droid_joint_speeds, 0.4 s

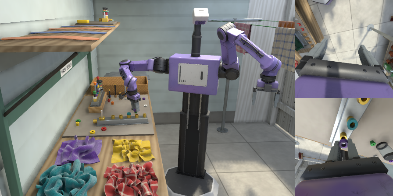R joints 112 104 57 136 52 111 28, 289 -350 111, -18 10 -98, -50 -87 1, 25. L joints 157 -14 -42 113 49 -73 -31, 404 425 291, 0 0 -100, 0 100 0, 94. Torso joints 814. Base. Camera 1739 249 749, -89 -32 -33, -33 94 0

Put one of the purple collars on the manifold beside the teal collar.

[-0.04, -0.02, -0.16, -0.01, -0.01, -0.21, 0.12, 0.99, 0.00, 0.00, 0.00, 0.00, 0.00, 0.00, 0.00, 0.00, 0.000, 0.000, 0.000, 0.000]
